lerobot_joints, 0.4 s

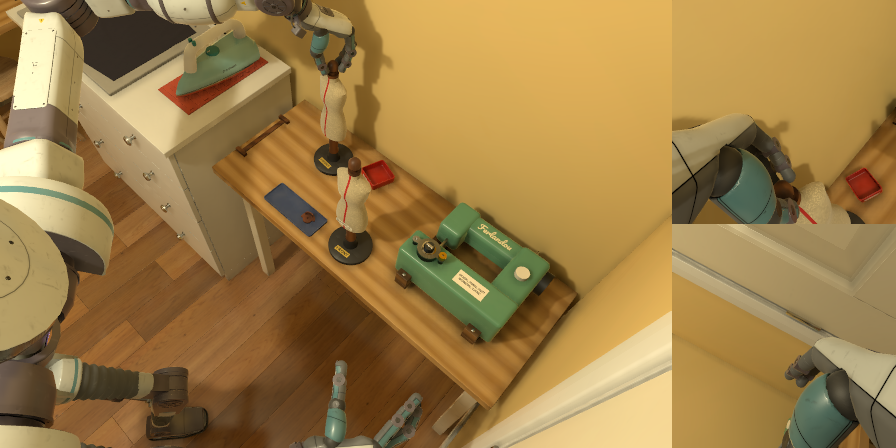R joints 27 17 -9 136 19 -31 95, 641 -81 1023, 50 86 12, 86 -51 1, 119, tips 21 -14 152, 30 130 154, 6 130 155. L joints 47 104 -11 103 -96 62 -143, 637 654 1119, 0 -1 -100, -93 -37 1, 21, tips 22 -37 154, 34 -77 154, 9 -80 155. Torso joints 394. Base. Camera 544 -291 1930, 6 52 -85, 99 -10 0
{"right_j1.pos": 26.6, "right_j2.pos": 17.1, "right_j3.pos": -9.2, "right_j4.pos": 135.7, "right_j5.pos": 18.7, "right_j6.pos": -31.4, "right_j7.pos": 95.3, "right_grip.pos": 100, "right_thumb_x.pos": 21.3, "right_thumb_y.pos": -13.6, "right_thumb_z.pos": 151.9, "right_index_x.pos": 29.9, "right_index_y.pos": 129.6, "right_index_z.pos": 153.6, "right_middle_x.pos": 5.7, "right_middle_y.pos": 130.2, "right_middle_z.pos": 154.5, "left_j1.pos": 46.8, "left_j2.pos": 104.3, "left_j3.pos": -10.7, "left_j4.pos": 103.4, "left_j5.pos": -96.2, "left_j6.pos": 62.1, "left_j7.pos": -142.8, "left_grip.pos": 18, "left_thumb_x.pos": 22.0, "left_thumb_y.pos": -36.9, "left_thumb_z.pos": 153.6, "left_index_x.pos": 34.0, "left_index_y.pos": -77.3, "left_index_z.pos": 154.3, "left_middle_x.pos": 8.6, "left_middle_y.pos": -79.9, "left_middle_z.pos": 154.5, "t1.pos": 393.6, "forward.pos": 0.0, "left.pos": 0.0, "turn_left.pos": 0.0}

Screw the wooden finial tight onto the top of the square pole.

{"right_j1.pos": 26.6, "right_j2.pos": 17.2, "right_j3.pos": -9.1, "right_j4.pos": 135.6, "right_j5.pos": 18.8, "right_j6.pos": -31.2, "right_j7.pos": 95.3, "right_grip.pos": 100, "right_thumb_x.pos": 21.2, "right_thumb_y.pos": -13.5, "right_thumb_z.pos": 151.9, "right_index_x.pos": 30.0, "right_index_y.pos": 129.5, "right_index_z.pos": 153.6, "right_middle_x.pos": 5.7, "right_middle_y.pos": 130.2, "right_middle_z.pos": 154.5, "left_j1.pos": 28.4, "left_j2.pos": 111.9, "left_j3.pos": 2.5, "left_j4.pos": 105.5, "left_j5.pos": -104.6, "left_j6.pos": 74.4, "left_j7.pos": -102.3, "left_grip.pos": 32, "left_thumb_x.pos": 21.9, "left_thumb_y.pos": -28.0, "left_thumb_z.pos": 153.6, "left_index_x.pos": 34.0, "left_index_y.pos": -86.0, "left_index_z.pos": 154.3, "left_middle_x.pos": 8.6, "left_middle_y.pos": -88.1, "left_middle_z.pos": 154.6, "t1.pos": 394.0, "forward.pos": 0.1, "left.pos": -0.1, "turn_left.pos": 0.0}
